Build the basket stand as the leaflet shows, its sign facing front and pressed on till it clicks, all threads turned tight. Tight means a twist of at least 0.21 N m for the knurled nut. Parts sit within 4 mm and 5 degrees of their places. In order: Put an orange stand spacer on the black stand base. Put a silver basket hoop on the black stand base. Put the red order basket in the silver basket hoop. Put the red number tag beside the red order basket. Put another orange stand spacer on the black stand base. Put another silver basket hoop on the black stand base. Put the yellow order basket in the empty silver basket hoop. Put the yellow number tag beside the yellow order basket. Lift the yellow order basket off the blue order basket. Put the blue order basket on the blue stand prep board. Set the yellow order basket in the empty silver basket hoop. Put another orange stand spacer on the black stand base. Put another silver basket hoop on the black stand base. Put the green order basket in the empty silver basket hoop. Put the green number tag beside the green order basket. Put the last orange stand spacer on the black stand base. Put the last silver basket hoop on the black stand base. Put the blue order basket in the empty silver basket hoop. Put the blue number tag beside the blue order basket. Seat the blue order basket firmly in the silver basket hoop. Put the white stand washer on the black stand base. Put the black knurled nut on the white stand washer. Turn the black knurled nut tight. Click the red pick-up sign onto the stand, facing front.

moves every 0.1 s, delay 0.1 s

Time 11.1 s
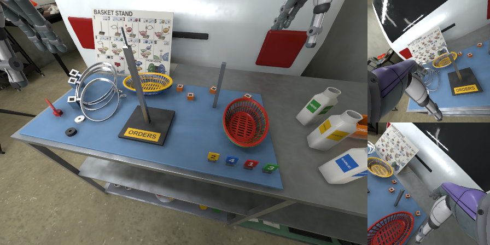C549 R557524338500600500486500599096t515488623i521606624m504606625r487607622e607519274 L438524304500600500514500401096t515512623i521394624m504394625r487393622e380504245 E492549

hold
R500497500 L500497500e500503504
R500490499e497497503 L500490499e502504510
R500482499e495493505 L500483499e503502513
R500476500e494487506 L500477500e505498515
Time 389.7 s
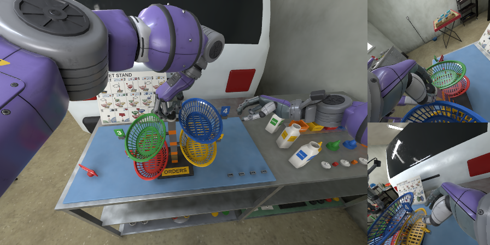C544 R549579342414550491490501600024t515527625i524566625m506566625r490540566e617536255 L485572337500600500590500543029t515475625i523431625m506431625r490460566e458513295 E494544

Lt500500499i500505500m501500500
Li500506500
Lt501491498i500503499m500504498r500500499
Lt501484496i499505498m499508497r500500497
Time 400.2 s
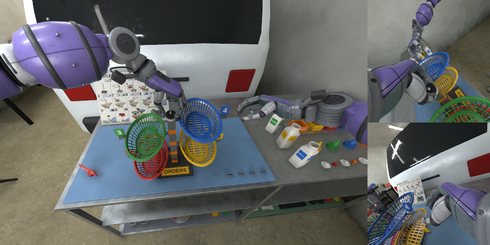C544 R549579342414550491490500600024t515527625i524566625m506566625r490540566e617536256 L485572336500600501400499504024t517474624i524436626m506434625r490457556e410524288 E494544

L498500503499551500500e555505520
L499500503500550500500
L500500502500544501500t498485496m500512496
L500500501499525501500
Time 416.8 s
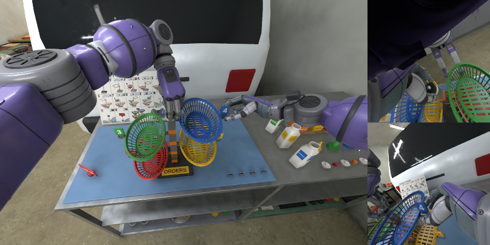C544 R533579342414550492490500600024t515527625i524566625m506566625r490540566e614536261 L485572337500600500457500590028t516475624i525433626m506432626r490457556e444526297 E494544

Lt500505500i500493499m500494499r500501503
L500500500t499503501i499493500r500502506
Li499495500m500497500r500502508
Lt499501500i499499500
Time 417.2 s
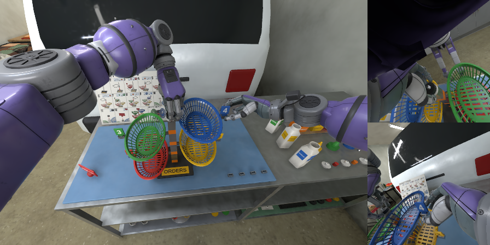C544 R533579342414550492490500600024t515527625i524566625m506566625r490540566e614536261 L485572337500600500457500590038t516479624i525426625m506427625r490459560e444526297 E494544

L500500500500492500500r500501504
L500500500500472500500e463500495
L499500500500455500500r500500502
L498500500500447499500e436499484
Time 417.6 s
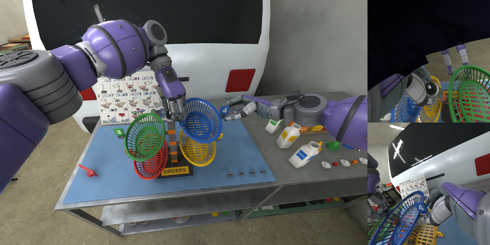C544 R533579343414550492490500600024t515527625i524566625m506566625r490540566e614536261 L485572337499600500433499575039t515480624i524426625m506427626r490460565e437527297 E494544

L499500500500447499500
L500499500500447499500
L500500500500448499500e458483478
L500499499501452499500
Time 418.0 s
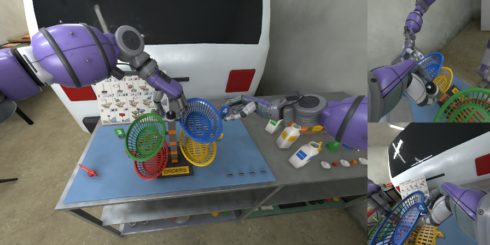C544 R533579343414550492490500600024t515527625i524566625m506566625r490540566e614536261 L485573337499600500400499505039t515480624i524426625m506427626r490460566e413526290 E494544

L500499499501456499500e481469483
L500499500501459498500
L500499500500462499500e502462490
L501499499500464499500
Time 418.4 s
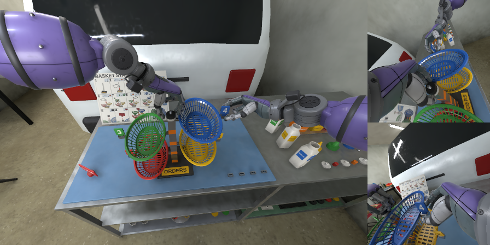C544 R533579342414550492490500599024t515527625i524566625m506566625r490540566e614536261 L484572337500600500418500443039t515480624i524426625m506427626r490460566e404512282 E494544

L501499499500462500500e508486500
L500500500500461500500e506508507
L500500501500458500500
L500500501500454500500
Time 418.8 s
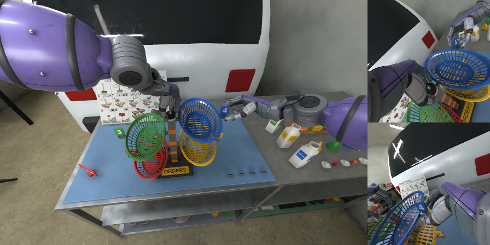C544 R533579343414550492490500600024t515527625i524566625m506566625r490540566e614536261 L485572337500600500461500408039t515480624i524426625m506427626r490460566e408506282 E494544

L501500501500449500500
L501499501500447500500
L500500500500447501500e547497516
L500501499500447501500
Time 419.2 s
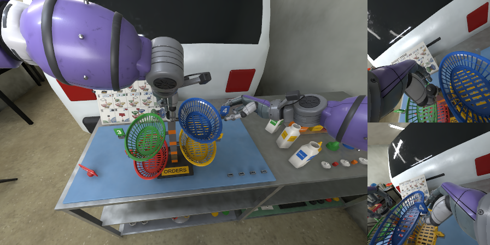C544 R533579343414550492490500600024t515527625i524566625m506566625r490540566e614536261 L485572337501600500536500407039t515480624i524426625m506427626r490460566e421504288 E494544

L500500499499448501500e549501511
L500500499499446501500
L501500499499446501500e542511507
L502501499499448500500e534526509
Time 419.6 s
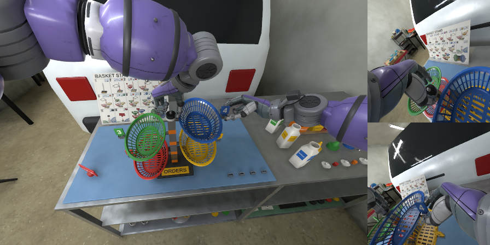C544 R533579342414550492490500600024t515527625i524566625m506566625r490540566e614536261 L484572337500600501592500460039t515480624i524426625m506427626r490460566e441505293 E494544

L501501499499456500500
L499503499499477500500e511518504
hold
L500501499
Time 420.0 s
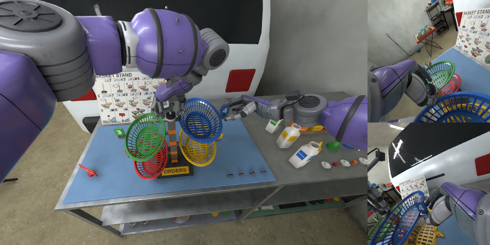C544 R533579343414550492490500600024t515527625i524566625m506566625r490540566e614536261 L485573337500600500599500510039t515480624i524426625m506427626r490460566e451514296 E494544

hold
hold
hold
Lt500496500i500504500m500505500
Li500505500
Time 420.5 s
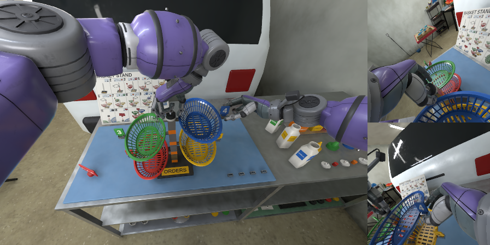C544 R533579343414550492490500600024t515527625i524566625m506566625r490540566e614536261 L485573337500600500600500510039t515480624i524426625m506427626r490460566e451514296 E494544

Lt500496500i500505500m500506500
Lt500496500i500505500m500506500
Lt500496500i500505500m500506500
Lt500501500i500505500m500501499
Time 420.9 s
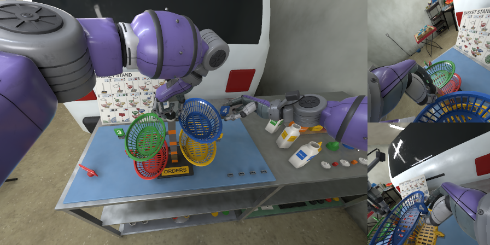C544 R533579343414550492490500600024t515527625i524566625m506566625r490540566e614536261 L485573337500600500600500510028t515476624i524433625m506433626r490460566e451514296 E494544

Li500505500m500500499
Lt500494499i499502499m500504498
Lt501487497i499504498m500508498r500500497
Li499505498
L500500500500508500500t501486497i499507498m500508498r500500497
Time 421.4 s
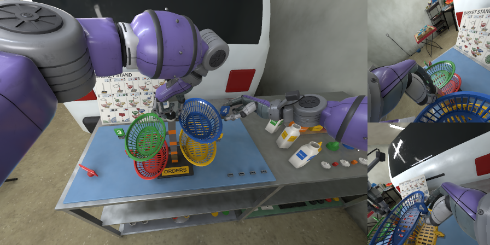C544 R533579343414550492490500600024t515527625i524566625m506566625r490540566e614536261 L485573337500600500600500510026t515476624i524435625m506434625r490459566e451514296 E494544

L501500500500528500500r500500497e486485497
L500500500500544500500t500487497r500500497e476474493
L500500500500549500500t500487497m499509497
L500500500500551500500t500484496i499507498r500500497
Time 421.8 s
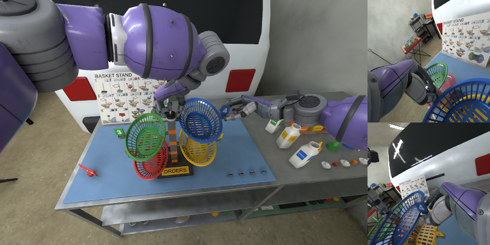C544 R533579343414550492490500600024t515527625i524566625m506566625r490540566e614536261 L485573337500600500596500473025t516475624i524435625m506435626r490459561e446508295 E494544

L499500500500550500500t499482495i499508498m500510496
L499500500500550500500i499509498r500499497
L499500500500551499500
L499500500500551499500r500499498e455504485
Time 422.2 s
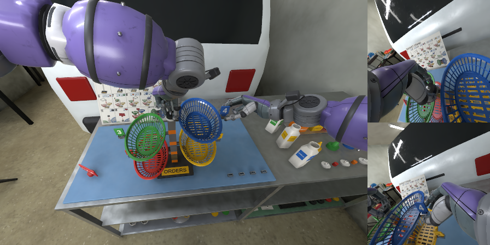C544 R533579343414550492490500600024t515527625i524566625m506566625r490540566e614536261 L485573337499600500557500418024t517475624i524436625m506436625r490459559e428505291 E494544

L499500500500551500500
L499500500499549500500
L499500500499548499500t498482495r499499499e470510486
L499500501500544499500
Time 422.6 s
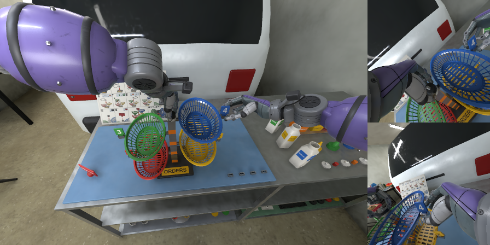C544 R533579342414550492490500600024t515527625i524566625m506566625r490540566e614536261 L485573336499600500474500403024t517474624i524435625m507435625r490458556e410508284 E494544

L498500501500542499500
L498500501499540499500
L498500501499539500500e498521504
L498500501499541500500
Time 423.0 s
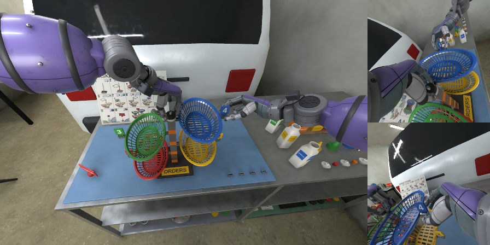C544 R533579343414550492490500600024t515527625i524566625m506566625r490540566e614536261 L485573337499600500421500439024t516474624i524435626m507435625r489457556e403514282 E494544

L498500501499543500500
L498500502499546499500e524522517
L498500502499548500500
L499500502499551500500t497484496m499511496
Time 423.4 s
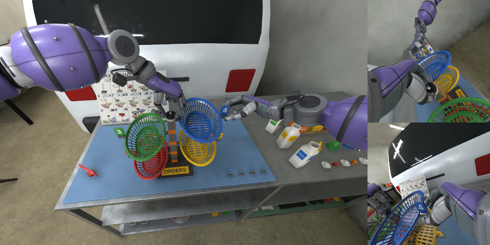C544 R533579343414550492490500600024t515527625i524566625m506566625r490540566e614536261 L485573337500600501400500499024t516474624i525435626m507435626r489457556e409524287 E494544

L499500501499551500500
L499500501499551501500e559499518
L500500501499548501500
L500499501499530501500
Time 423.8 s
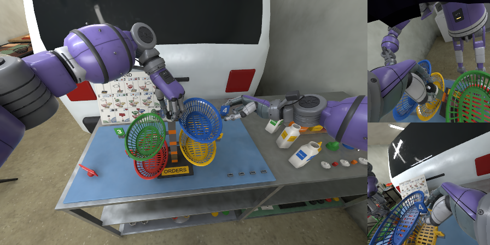C544 R533579343414550492490500600024t515527625i524566625m506566625r490540566e614536261 L485573337501600501428500570024t516473624i524435626m506434626r489457556e430528296 E494544

hold
hold
hold
Lt498488497i499507498m500509497
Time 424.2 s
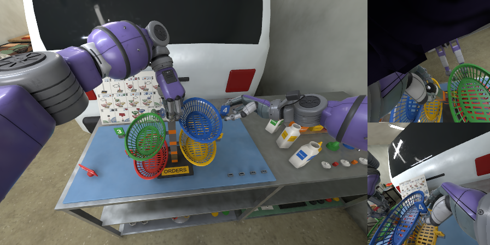C544 R533579343414550492490500600024t515527625i524566625m506566625r490540566e615536261 L485573337501600500449500586024t515474624i524435626m506434626r489457556e440527297 E494544

Lt499496499i500502499m500503499
Lt500501500i500499500m500499500
Lt500501500i500499500m500499500
Lt500502500i500498500m500499500
Lt500503500i500498500m500498500
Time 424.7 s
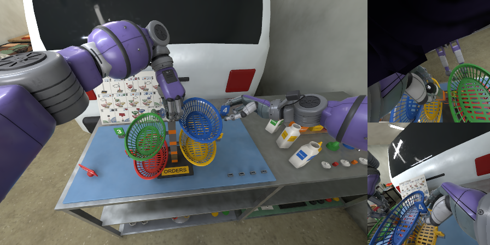C544 R533579343414550492490500600024t515527625i524566625m506566625r490540566e614536261 L485572337500600500449500586028t516475624i525432626m506432626r489457556e440527297 E494544

Lt500505500i499494500m500494499r500501502
Li499494500m500493499r500501505
Li499496499m500496499r500501506
Lr501501505
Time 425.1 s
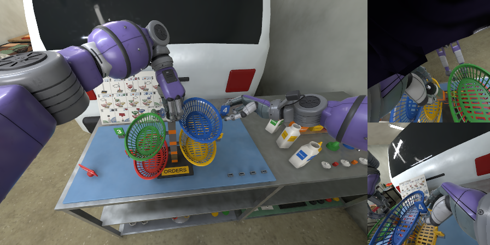C544 R533579342414550492490500600024t515527625i524566625m506566625r490540566e614536261 L485572337500600500449500586038t516479624i524427626m506426625r489458559e440527297 E494544

L500500500500497500500r501501505
L500501500500479500500r501501504
L499501500500460500500e450500491
L498500500500452500500r500500502
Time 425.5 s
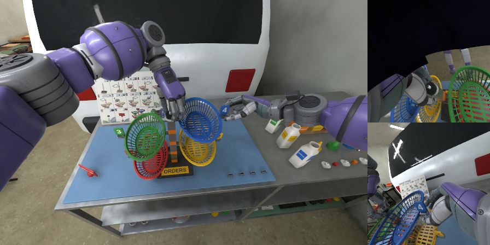C544 R533579342414550492490500600024t515527625i524566625m506566625r490540566e614536261 L485573337499600500432499573039t516480624i524426625m506426625r490460565e435528297 E494544

L499499500500448499500t499500500
L501499499500449499500e451492479
L501499499500450499500
L500499500500453499500e470479480
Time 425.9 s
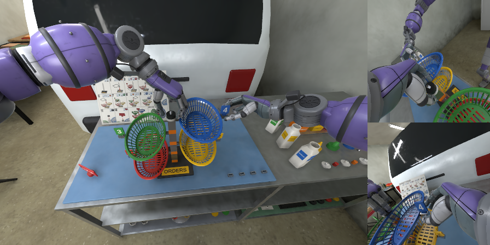C544 R533579342414550492490500600024t515527625i524566625m506566625r490540566e615536261 L485573337498600500400498506039t515480624i524426625m506426625r490460566e413525289 E494544

L500499500501455498500e481468483
L501499500501458499500
L500500499500461499500
L500499499500463499500
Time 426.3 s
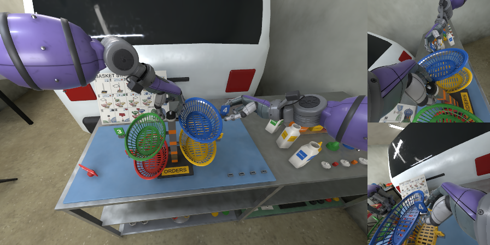C544 R533579343414550492490500600024t515527625i524566625m506566625r490540566e614536261 L485573337499600500418499443039t515480624i524426625m506426625r490460566e405513283 E494544

L501500499500461500500e507486500
L501500500500460500500
L500500501500457500500
L500499501500452500500
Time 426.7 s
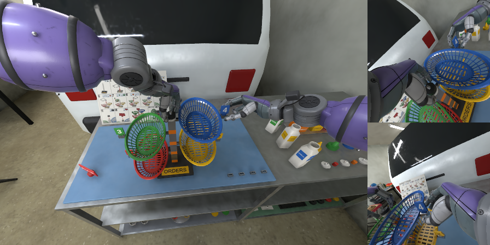C544 R533579343414550492490500600024t515527625i524566625m506566625r490540566e614536261 L485573337500600499463499407039t515480624i524426625m506426625r490460566e408506282 E494544

L501499500501450500500
L501500500501449501500e544493516
L500500500500449501500
L500500500499449501500e546500513
